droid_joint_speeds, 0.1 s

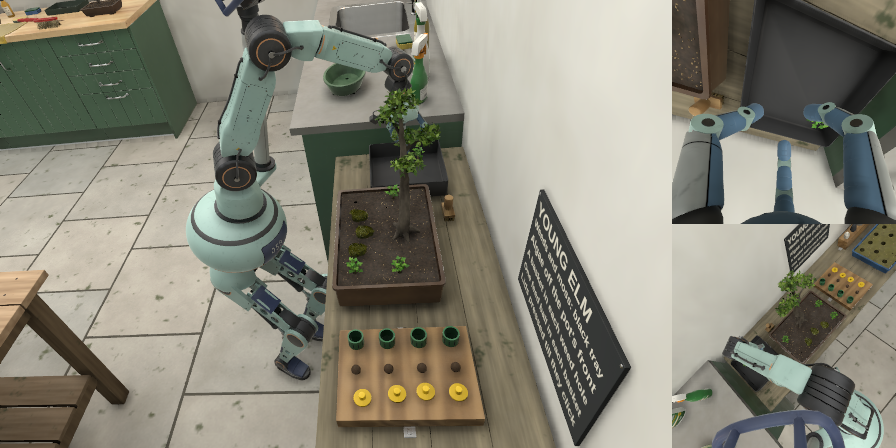R joints -40 13 96 -11 57 -58, 386 306 161, 10 4 -99, -22 98 2, 52, tips 0 -35 147, 29 17 146, -29 17 146. Torso joints 160. Base. Camera 772 -783 911, -39 62 -68, 89 43 -12

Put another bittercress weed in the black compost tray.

[0.49, -0.54, 0.69, -0.01, -0.44, 0.10, 0.61, 0.000, 0.000, 0.000, 0.000, 0.000, 0.000, 0.000, 0.000, 0.000, 0.000, 0.000, 0.000, 0.00]
